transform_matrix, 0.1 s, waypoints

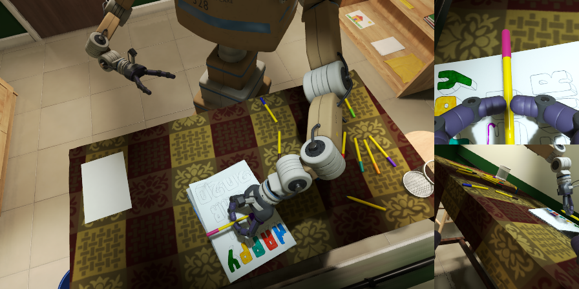R 347 -124 70, -1 100 -7, 92 3 38, 126, tips 0 -74 146, 0 74 147. L 663 339 50, 58 -35 -74, -60 -79 -10, 2, tips 0 11 130, 0 -8 132. Camera 753 387 734, -37 -27 -89, -48 88 -6
right matrix: -0.385 0.923 -0.006 0.347 0.063 0.032 0.998 -0.124 0.921 0.383 -0.070 0.070; gripper: 0.126; thumb: 0.000 -0.074 0.146; index: 0.000 0.074 0.147
left matrix: 0.548 -0.604 0.579 0.663 -0.506 -0.790 -0.345 0.339 0.666 -0.104 -0.739 0.050; gripper: 0.002; thumb: 0.000 0.011 0.130; index: 0.000 -0.008 0.132

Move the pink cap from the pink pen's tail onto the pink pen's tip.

right matrix: -0.416 0.909 0.032 0.352 0.096 0.009 0.995 -0.122 0.904 0.417 -0.091 0.073; thumb: 0.000 -0.072 0.146; index: 0.000 0.072 0.147
left matrix: 0.548 -0.604 0.579 0.663 -0.506 -0.790 -0.346 0.330 0.666 -0.103 -0.739 0.056; gripper: 0.001; thumb: 0.000 0.009 0.129; index: 0.000 -0.003 0.129
